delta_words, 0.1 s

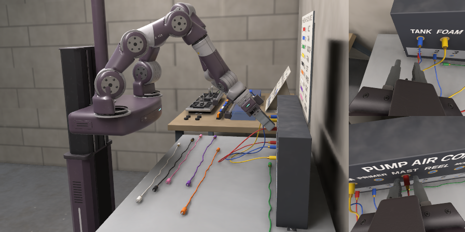R 333 329 1293, 66 71 -24, -26 -9 -96, 29. L 317 312 1527, 73 68 0, -25 26 -93, 29. Base. Camera 510, -1 21 98, 100 3 0

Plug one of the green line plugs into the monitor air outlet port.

R left 25 up 15 near 1 L right 1 up 4
